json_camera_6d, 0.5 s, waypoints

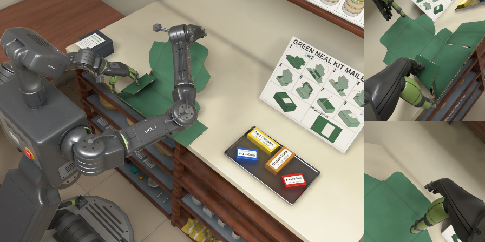R 34 -307 1574, 7 44 90, 41 -83 38, 96, tips 15 -12 123, 21 106 124, 4 106 125, -13 107 121, -28 104 102. L -234 -141 1610, 10 61 79, -91 37 -17, 85, tips 15 3 124, 21 -98 126, 4 -96 125, -13 -97 122, -27 -96 106. Base. Camera 2084, 5 -65 -76
{"right": {"position": [0.034, -0.307, 1.574], "rotation": [-0.912, -0.339, 0.232, 0.405, -0.833, 0.377], "gripper": 0.096, "thumb": [0.015, -0.012, 0.123], "index": [0.021, 0.106, 0.124], "middle": [0.004, 0.106, 0.125], "ring": [-0.013, 0.107, 0.121], "little": [-0.028, 0.104, 0.102]}, "left": {"position": [-0.234, -0.141, 1.610], "rotation": [0.396, 0.702, -0.592, -0.912, 0.374, -0.166], "gripper": 0.085, "thumb": [0.015, 0.003, 0.124], "index": [0.021, -0.098, 0.126], "middle": [0.004, -0.096, 0.125], "ring": [-0.013, -0.097, 0.122], "little": [-0.027, -0.096, 0.106]}, "base": [0.000, 0.000, 0.000]}

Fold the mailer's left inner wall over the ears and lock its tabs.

{"right": {"position": [-0.002, -0.264, 1.565], "rotation": [-0.911, -0.338, 0.236, 0.410, -0.804, 0.431], "gripper": 0.096, "thumb": [0.015, -0.011, 0.123], "index": [0.021, 0.106, 0.124], "middle": [0.004, 0.106, 0.125], "ring": [-0.013, 0.106, 0.122], "little": [-0.028, 0.104, 0.102]}, "left": {"position": [-0.233, -0.135, 1.609], "rotation": [0.484, 0.672, -0.561, -0.866, 0.458, -0.199], "gripper": 0.085, "thumb": [0.015, 0.002, 0.124], "index": [0.021, -0.097, 0.125], "middle": [0.004, -0.097, 0.125], "ring": [-0.013, -0.097, 0.122], "little": [-0.028, -0.098, 0.106]}, "base": [0.000, 0.000, 0.000]}
